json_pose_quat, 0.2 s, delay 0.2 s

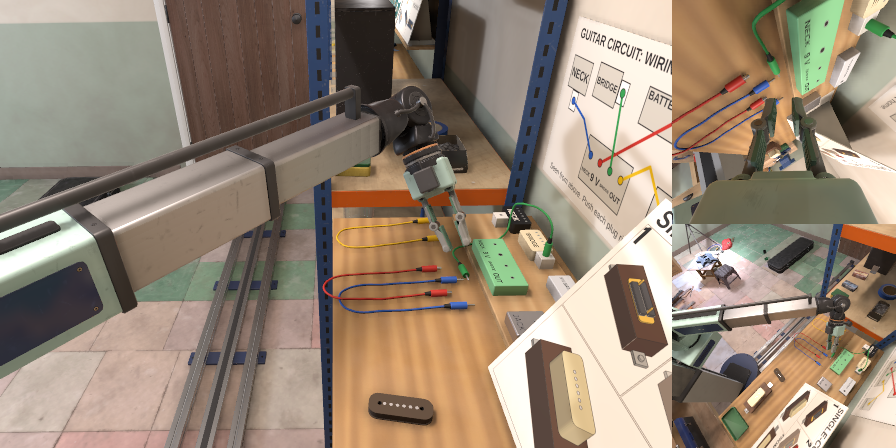R 276 -784 76, -60 -15 -79, -45 -75 49, 20. Base. Camera -258 -369 510, 79 -30 -53, -36 -93 -1
{"arm": {"position": [0.276, -0.784, 0.076], "rotation": [0.178, 0.895, -0.304, -0.275], "gripper": 0.020}, "base": [0.000, 0.000, 0.000]}

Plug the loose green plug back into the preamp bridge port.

{"arm": {"position": [0.281, -0.797, 0.052], "rotation": [-0.009, 0.931, -0.080, -0.357]}}
